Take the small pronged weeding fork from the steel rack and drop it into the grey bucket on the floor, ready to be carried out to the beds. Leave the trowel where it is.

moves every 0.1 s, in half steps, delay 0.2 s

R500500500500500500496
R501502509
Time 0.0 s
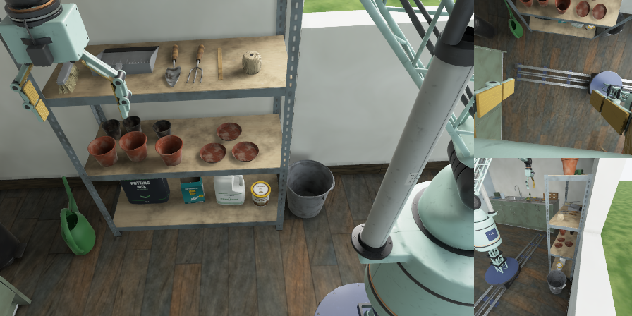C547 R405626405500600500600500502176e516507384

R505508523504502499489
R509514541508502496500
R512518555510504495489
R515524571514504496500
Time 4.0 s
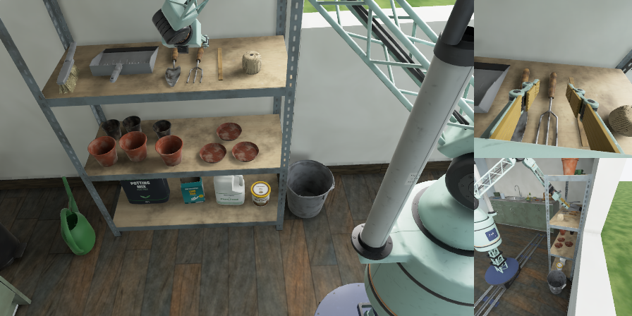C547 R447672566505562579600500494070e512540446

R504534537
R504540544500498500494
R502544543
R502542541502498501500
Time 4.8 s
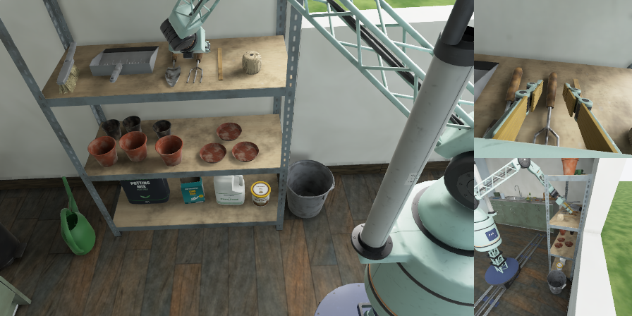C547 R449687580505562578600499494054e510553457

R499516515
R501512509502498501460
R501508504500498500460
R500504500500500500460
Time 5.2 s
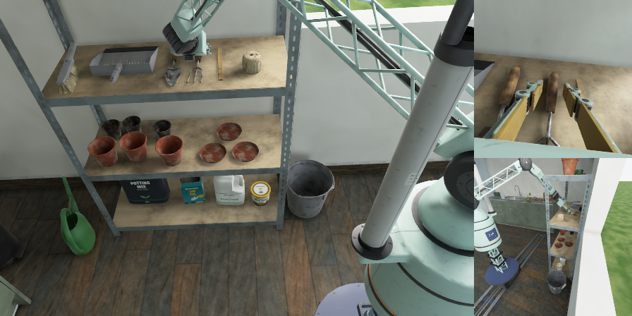C547 R449692584505562579600500494054e509559460

R500500500500500500460
R500500500500500500465
hold
hold
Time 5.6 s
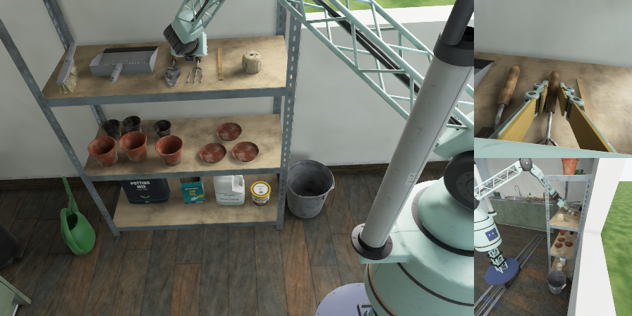C547 R449693585505562579600500495026e509559461

hold
hold
R499486496
R499470491
R501454479499500502500
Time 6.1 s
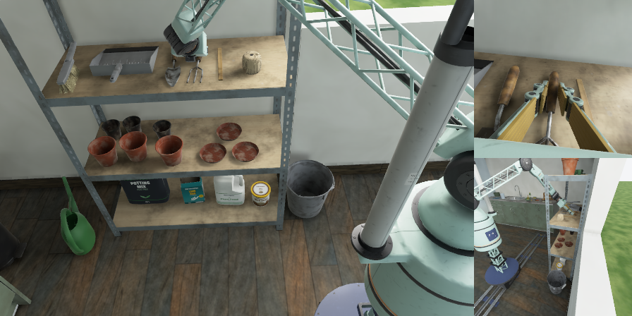C547 R449692585505562579600500494026e509560461

R501448468
R498450446
R497456425
R497462408
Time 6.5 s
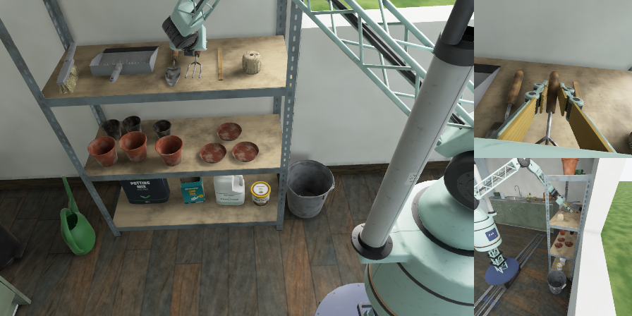C547 R449683579503561579600501495026e511552457

R496466403
R496472409
R496478420
R497482437
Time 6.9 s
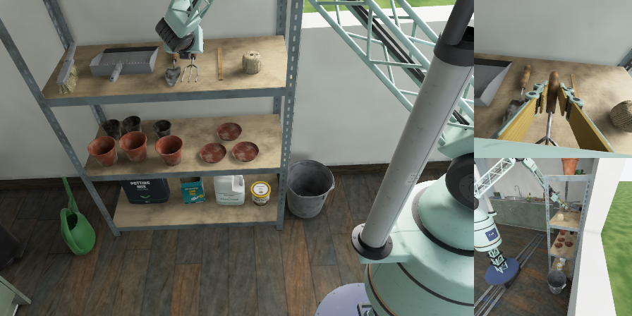C547 R448674560502561579600501496026e511540445

R499488455
R500494477
hold
hold
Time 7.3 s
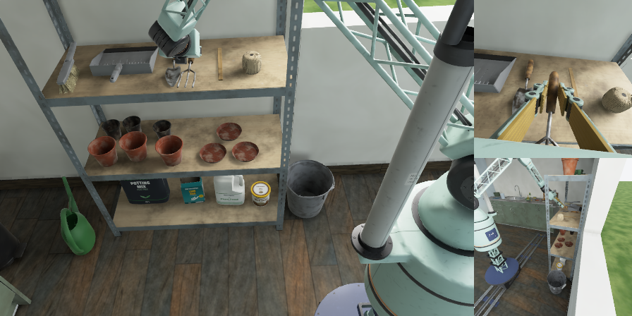C547 R447671547503561579600501495026e511533436

hold
R504496478496500501500
R510494455489500500500
R525486430481500500500
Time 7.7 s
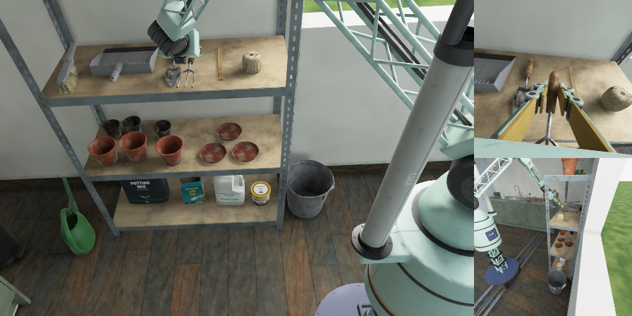C547 R447671547504562578600500494026e511533435

R537486420475502500500
R553484415471504498500
R566486415470506500500
R578490424470508500500
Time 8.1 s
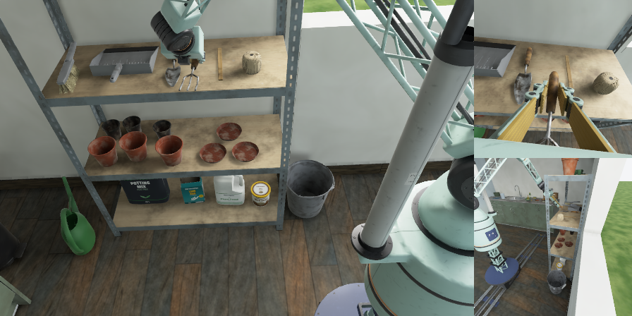C547 R453669531503571570600501495026e516524429

R586494431468510499500
R592500437468510499500
R595504442470510500500
R599508448474510501500
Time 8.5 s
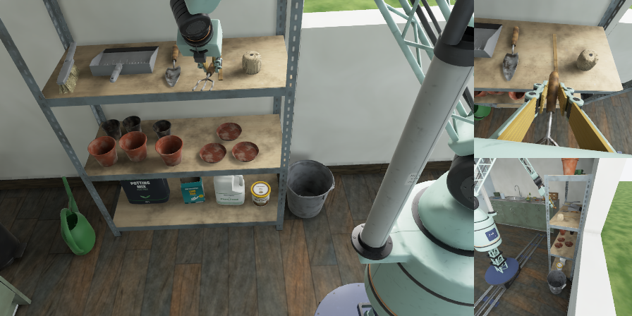C547 R467667516504582557600501491026e529510424

R601512453474510501500
R603518460475510500500
R604522465475510500500
R604526469477512500500
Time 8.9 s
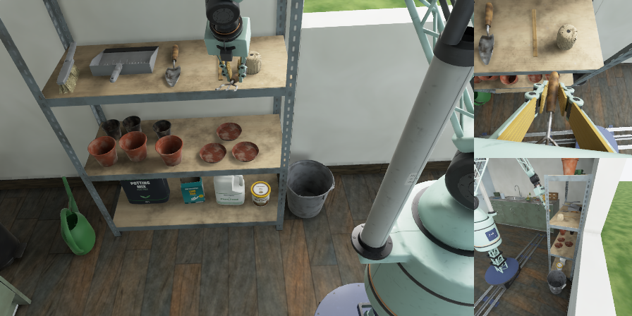C547 R491669503505592540599502484026e543501422

R606528472479512499500
R604532475481510500500
R603536479481510500500
R604538482483510500500
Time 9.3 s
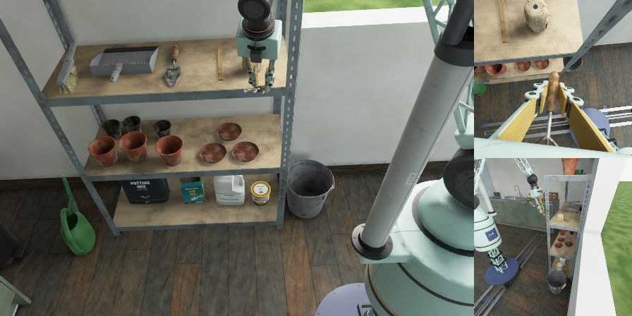C547 R513675496505597525597501477026e554496426

R603542485484508498500
R600544487485508499500
R598548492486508497500
R597552496486508497500
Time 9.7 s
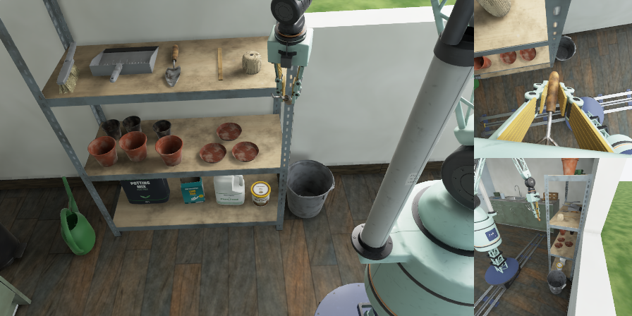C547 R535684492505599514596499471026e564496433

R593556501486508497500
R591562507488506498500
R585564513488504498500
R577570523489502496500
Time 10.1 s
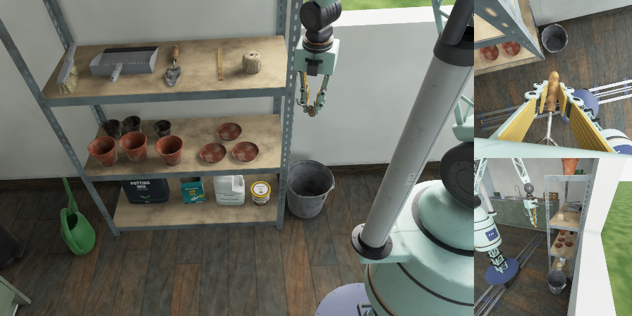C547 R554694491505600504594497466026e572501447

R568576530491500497500
R558582540492498497500
R549582547492498497500
R541584553494496500500
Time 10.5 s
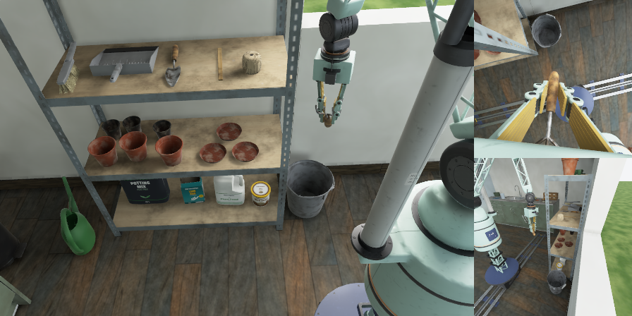C547 R572712496505600494593493465026e579513467

R532586558496494501500
R525586560498492499500
R518586562498492499500
R513588564500492500500
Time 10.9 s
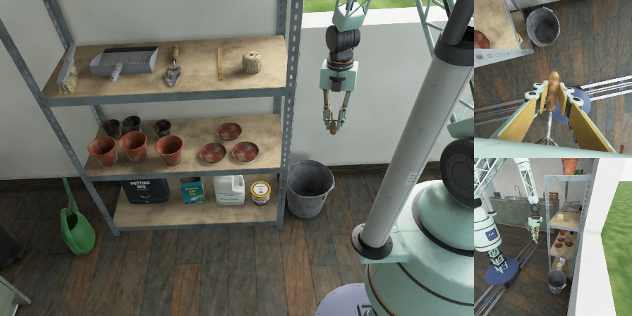C547 R581731507504599486595492469026e585531486

R511588563499492502500
R507590564499492502500
R505590565501492503500
R500590566501490503500
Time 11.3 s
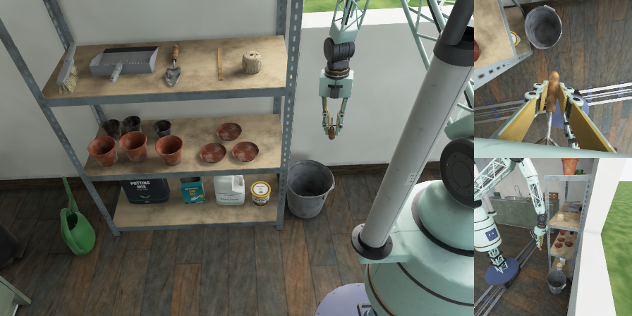C547 R585751521505598482596491475026e587552501

R499588563502490501500
R496590564504490501500
R497590563503490503500
R495590562505492504500
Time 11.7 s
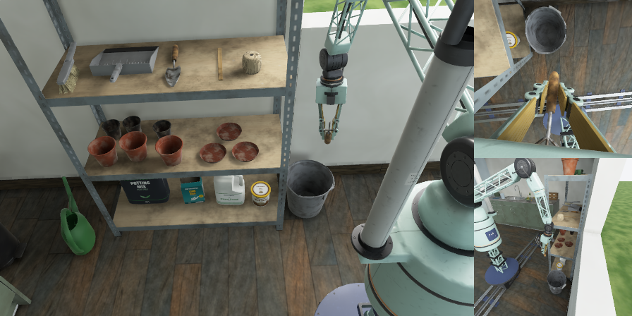C547 R585771534505598479598491482026e589574513

R493592563505492504500
R491590561505490504500
R491592561505490504500
R489592560506490502500
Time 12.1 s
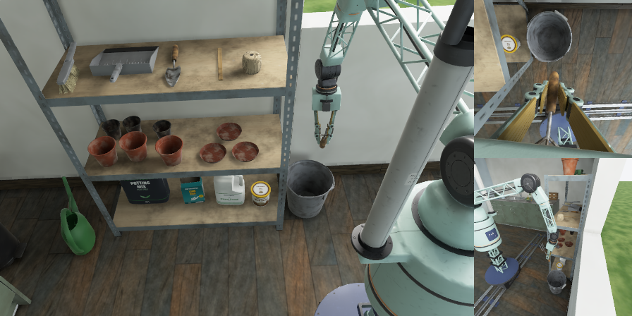C547 R585788546504597478599493488026e589597520

R488594559508490503500
R488594557508490503500
R489596555507490505500
R487596555509490505500
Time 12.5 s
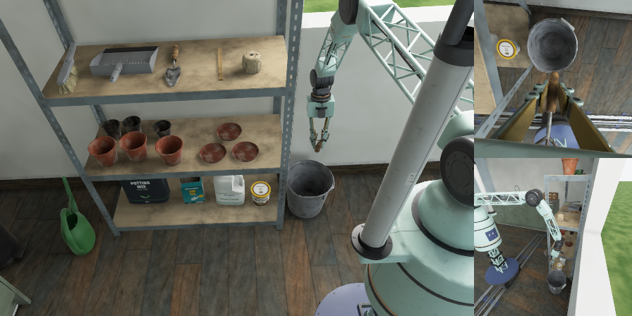C547 R583811560504597478600495496026e590621524

R486598552509488503500
R486598550511488504500
R486600546511488504500
R487600542511488504500
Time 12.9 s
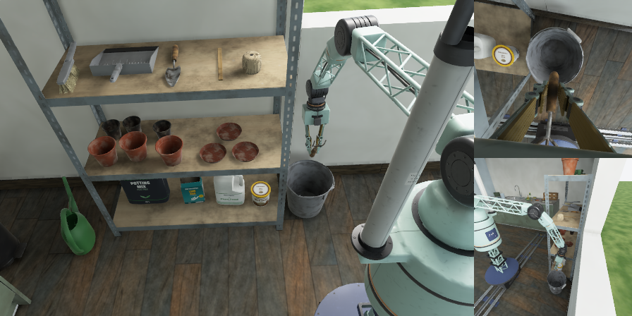C547 R581832571503598478600498504026e590649524

R489598536514488503500
R490586528514490503500
R490572522512492502500
R492554516510492501500
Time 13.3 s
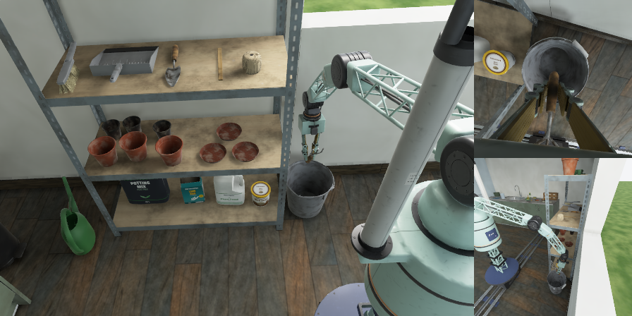C547 R580851578503598482599500512026e591678518

R494538511508494501500
R495518507
hold
hold
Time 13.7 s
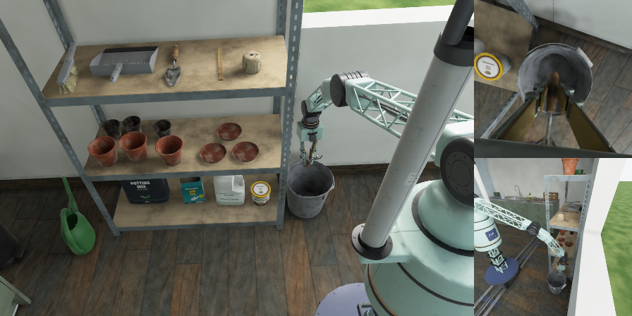C547 R579865581502599487598500518026e591694513

hold
hold
R499504502
R500512500e502512501
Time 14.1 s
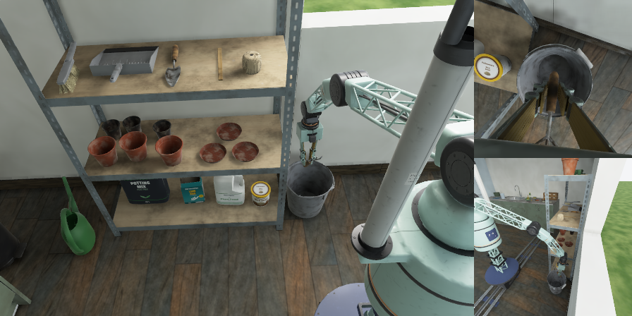C547 R579865581502599488598500518026e591694513

R500524500e501518504
R500532500e501526504
R500538500e502536501
R499544502e501546498
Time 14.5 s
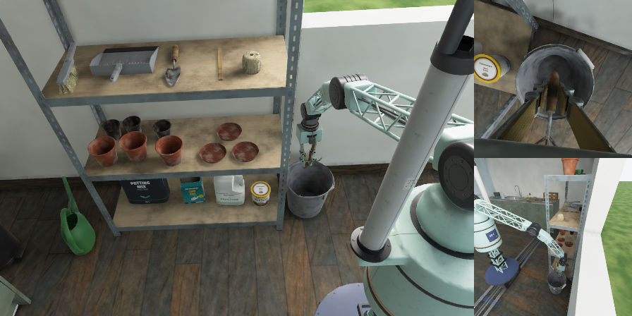C547 R579868582502599488598500518026e591697513

R500554500e502558494
R500554500e502556494
R500550500e501548498
R500544500e501540503
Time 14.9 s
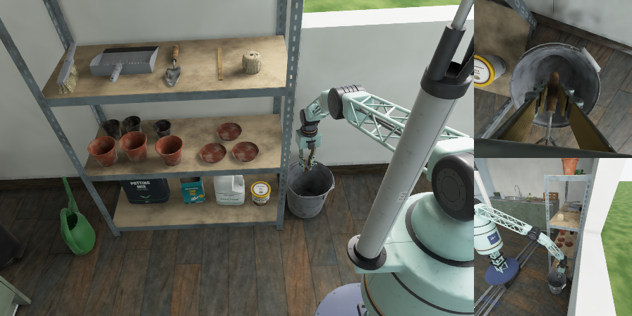C547 R579878581503599488598500518026e591708512

R500546500e502542501
R500544500e502542501
R500546500e502542501
R500542500e501540503
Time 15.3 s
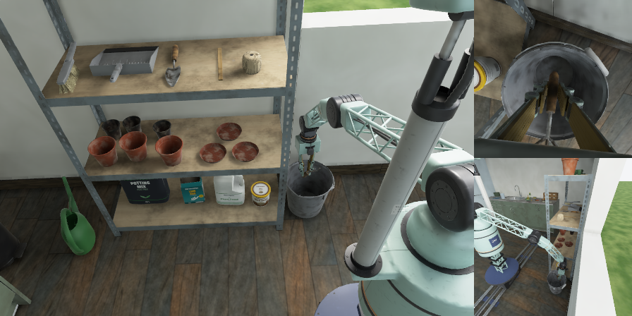C547 R579890582502599488598500518026e591719511

R500542500e502542501
R500542500e500542500
R500540500e501538503
R500544500e501540503
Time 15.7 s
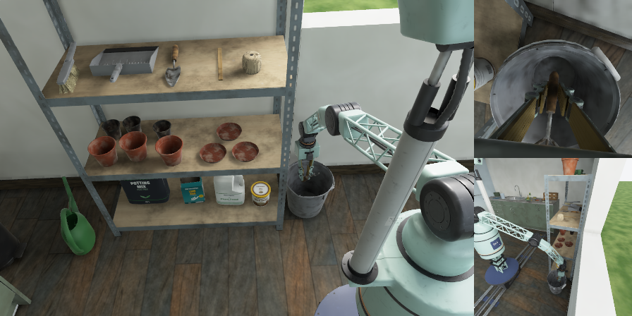C547 R579900582502599488598500518026e591729511

R500542500e501540503
R500544500e502542501
R499542502e500540500
R500544500e500542500
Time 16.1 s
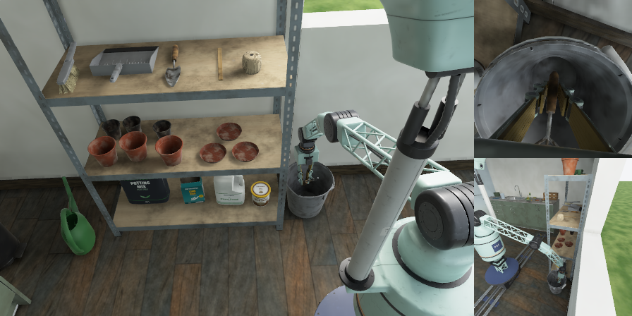C547 R579909582502599488598500518026e591739511

R500542500e501540503
R500544500e502540501
R500542500e501538503
R500534500e500526506
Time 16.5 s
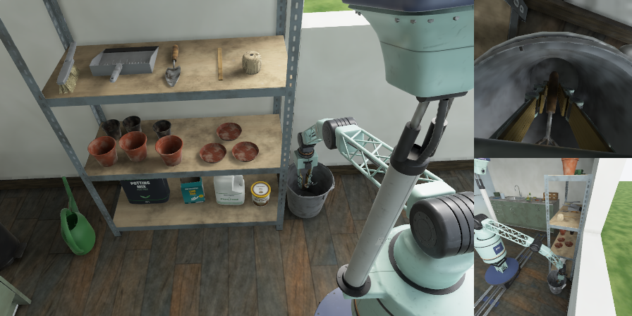C547 R579919582502599488598500518026e591748512

R500522500e499516508
R499512502e501512503
hold
hold
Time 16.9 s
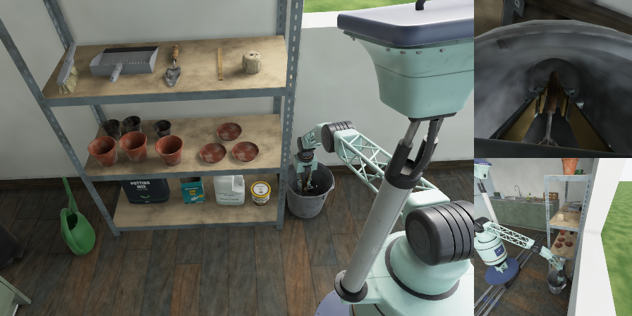C547 R579926581502599488598500518026e591754513

hold
hold
hold
R500502500500500500528
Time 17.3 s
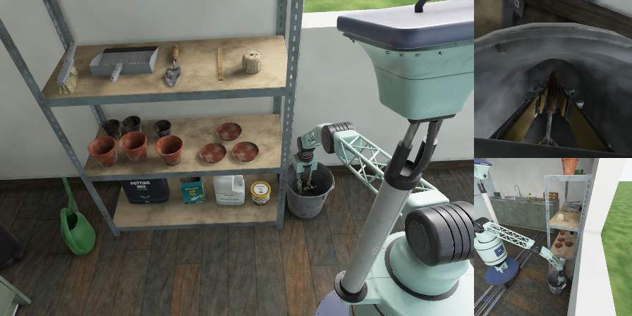C547 R579926582502599488598500518026e591756513

hold
hold
hold
hold
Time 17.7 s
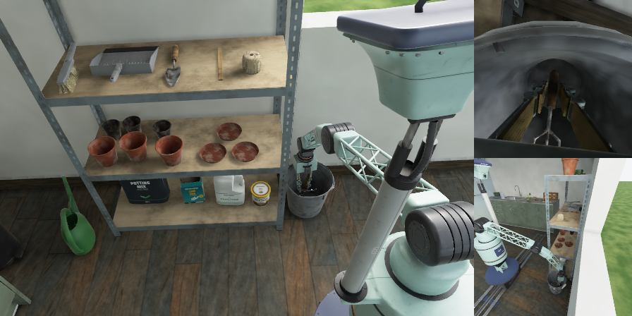C547 R579926582502599488598500518038e591756512

hold
R500496500
R501482498
R500462500500500500504
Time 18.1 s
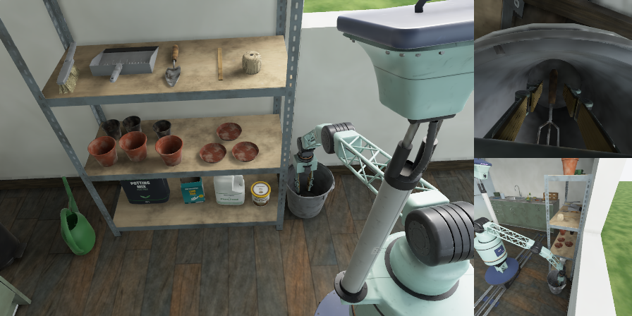C547 R579926582502599488598500518054e591756513

R500442500
R500426500498500499510
R500412500
R500404500497500501507
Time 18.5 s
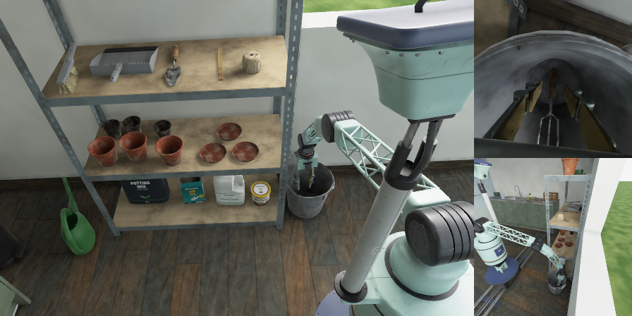C547 R579917581502599489598500518061e590744517

R500400500
R500400500496500499504
R498402499494500498500
R498402499
